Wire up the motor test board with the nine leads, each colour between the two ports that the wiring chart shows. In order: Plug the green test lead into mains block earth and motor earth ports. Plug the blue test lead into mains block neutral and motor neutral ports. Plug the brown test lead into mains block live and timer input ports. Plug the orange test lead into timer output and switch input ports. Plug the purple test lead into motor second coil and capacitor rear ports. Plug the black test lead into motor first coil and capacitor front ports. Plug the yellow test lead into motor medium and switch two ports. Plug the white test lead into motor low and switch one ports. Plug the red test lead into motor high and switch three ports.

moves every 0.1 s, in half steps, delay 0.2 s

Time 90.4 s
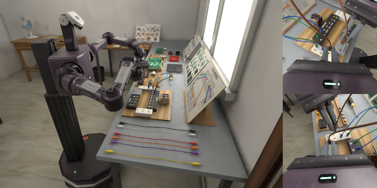C530 R494637528522571567595500469010e466603410 L503636539517571431403499475010e425577625

hold
hold
hold
R500498498
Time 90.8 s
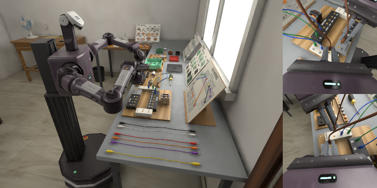C530 R494639528522571567595500469010e465603410 L503639539517571431403500475010e425577626

hold
hold
hold
R498518500500500498500 L500518498
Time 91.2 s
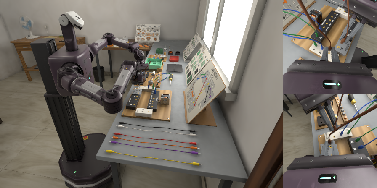C530 R494639528522571567595500469010e465603410 L504639539517571431403499475010e425577625

R498536498 L500536498500500498500
R500536498 L498536498
R498526498 L498526498
R496518498 L498518498
